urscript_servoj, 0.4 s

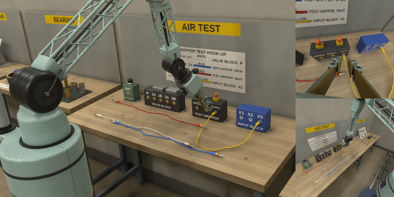R joints 8 54 115 15 -25 -3, 895 -158 125, 55 -19 -81, -35 -94 -2, 25. Torso joints 321. Base. Camera -595 -1039 909, 70 60 -38, 62 -78 -10
servoj([0.1368, 0.9463, 2.0086, 0.2678, -0.4425, -0.0513])
rq_move(219)
set_torso([0.321])
set_base([0.000, 0.000, 0.0000])

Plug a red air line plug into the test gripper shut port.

servoj([0.0342, 0.9638, 1.9657, 0.8649, -0.4697, -0.2615])
set_base([0.000, 0.000, 0.0001])
